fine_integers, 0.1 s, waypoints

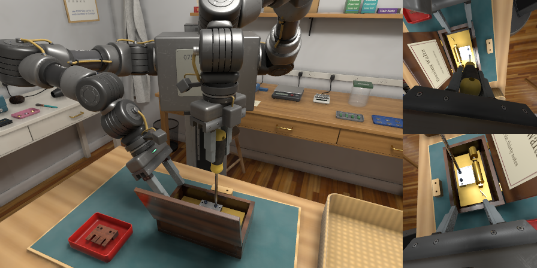R 523 -88 82, 21 54 -82, 93 -37 0, 59. L 553 20 207, 0 0 -100, -68 74 0, 32. Camera 1002 -7 488, -88 -2 -47, -1 100 -1
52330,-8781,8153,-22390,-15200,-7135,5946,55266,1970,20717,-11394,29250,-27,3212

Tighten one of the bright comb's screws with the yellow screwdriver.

52444,-8799,7866,-22425,-15206,-7040,5966,55362,1992,20318,-8780,30139,-71,42
